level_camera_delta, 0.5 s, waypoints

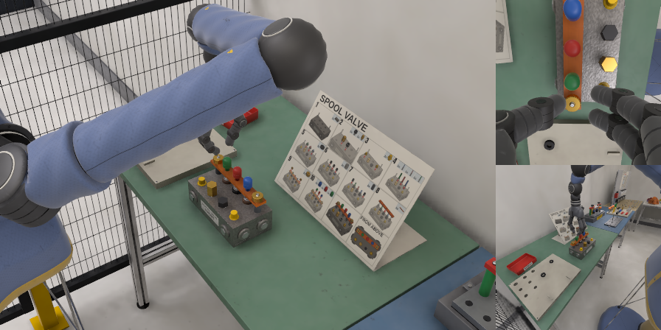R -72 995 1322, -1 100 0, -85 -1 -53, 27, tips 0 -26 176, 15 23 177, -15 23 177. Base. Camera 1174, 0 63 78, 100 0 0

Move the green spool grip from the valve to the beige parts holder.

R513502497500495499502t500499500i500501500m500501500 B500500500
